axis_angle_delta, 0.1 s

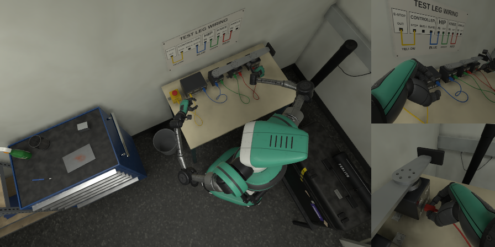R 490 -552 50, 52 -21 -82, -26 -96 8, 2, tips 15 36 124, 16 61 126, 7 45 63, -10 43 56, -22 42 51. L 534 2 203, -16 -75 -64, -84 44 -31, 13, tips 15 -27 124, 15 -67 125, 6 -43 74, -10 -40 66, -22 -39 60. Base. Camera 61 390 1620, 28 -16 -95, -66 -75 -6

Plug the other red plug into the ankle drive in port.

right position: 0.7 0.1 -0.1; rotation: -0.04 -0.87 0.50 0.1; gripper: 0.0; thumb: 0.5 3.1 -1.6; index: 0.6 -3.3 -1.7; middle: 0.0 0.0 0.0; ring: 0.0 0.0 0.0; little: 0.1 -0.1 0.1
left position: 0.0 0.0 0.0; gripper: 1.3; thumb: -0.1 0.0 0.0; index: 0.0 0.0 0.0; middle: 0.0 0.0 0.0; ring: 0.0 0.0 0.0; little: 0.0 0.0 0.0
base: 0.0 0.0 0.0
